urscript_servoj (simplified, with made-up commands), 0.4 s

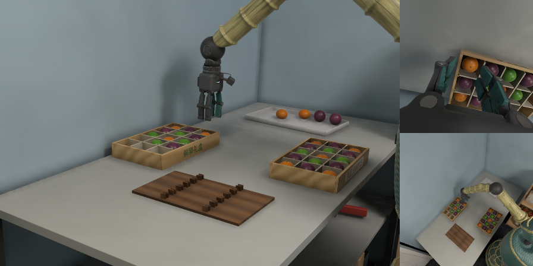R joints 133 0 1 85 -1 -48 7, 858 -205 898, 1 1 -100, 10 100 1, 54. Torso joints 542. Base. Camera 51 1333 1321, 46 -84 -28, -87 -49 3
servoj([2.3282, -0.0040, 0.0247, 1.4830, -0.0137, -0.8390, 0.1255])
rq_move(133)
set_torso([0.542])
set_base([0.000, 0.000, 0.0000])

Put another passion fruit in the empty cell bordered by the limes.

servoj([2.3884, 0.1013, -0.0471, 1.5959, -0.0602, -0.7875, 0.0450])
rq_move(126)
set_base([0.000, 0.000, 0.0001])
